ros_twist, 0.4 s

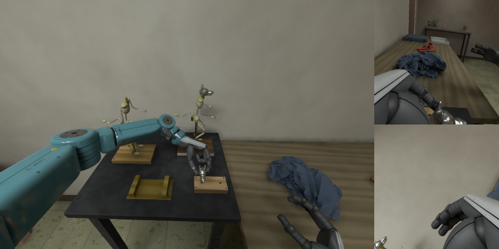R 395 -160 1026, 51 82 25, 84 -54 8, 54, tips 15 13 125, 22 82 126, 4 82 126. L 492 80 969, -62 -42 -66, -54 84 -2, 14, tips 15 -26 125, 15 -67 125, 6 -44 66. Base. Head 18 33. Camera 151 28 1390, 80 26 -54, 31 -95 0

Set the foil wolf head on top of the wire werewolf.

right_twist: {linear: {x: 0.000, y: 0.000, z: 0.000}, angular: {x: 0.00, y: 0.00, z: 0.00}}
right_gripper: {position: 0.054}
right_thumb: {thumb_x: 0.000, thumb_y: 0.000, thumb_z: 0.000}
right_index: {index_x: 0.000, index_y: 0.000, index_z: 0.000}
right_middle: {middle_x: 0.000, middle_y: 0.000, middle_z: 0.000}
left_twist: {linear: {x: -0.058, y: 0.064, z: 0.132}, angular: {x: -0.05, y: 0.02, z: 0.68}}
left_gripper: {position: 0.001}
left_thumb: {thumb_x: 0.000, thumb_y: 0.000, thumb_z: 0.000}
left_index: {index_x: 0.000, index_y: 0.000, index_z: 0.000}
left_middle: {middle_x: 0.000, middle_y: 0.000, middle_z: 0.000}
cmd_vel: {linear: {x: 0.000, y: 0.000}, angular: {z: 0.000}}
head: {pan: 0.00, tilt: 0.00}
